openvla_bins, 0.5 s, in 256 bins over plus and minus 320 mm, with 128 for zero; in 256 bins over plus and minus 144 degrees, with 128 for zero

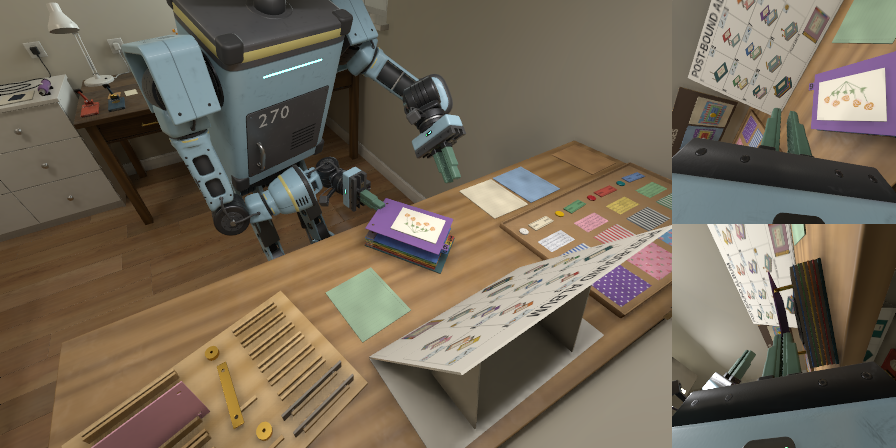R 113 -46 824, 64 52 -57, 3 72 69, 1. L 259 -108 707, 26 94 -22, -49 32 81, 10. Base. Camera 600, -3 -73 -69

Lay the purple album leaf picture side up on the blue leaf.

128 131 131 128 128 128 0 128 128 128 128 128 128 24 128 128 128
